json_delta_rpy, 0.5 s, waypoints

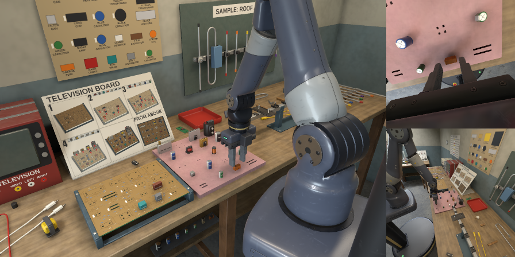R 341 -123 38, 0 1 -100, -28 -96 -1, 36. Base. Camera -31 540 564, 57 -67 -47, -78 -63 -4

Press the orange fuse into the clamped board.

{"arm": {"position": {"x": 0.8, "y": -0.3, "z": -5.6}, "rotation": {"roll": -0.3, "pitch": -0.3, "yaw": -0.1}}, "base": {"forward": 0.0, "left": -0.1, "turn_left": 0.0}}
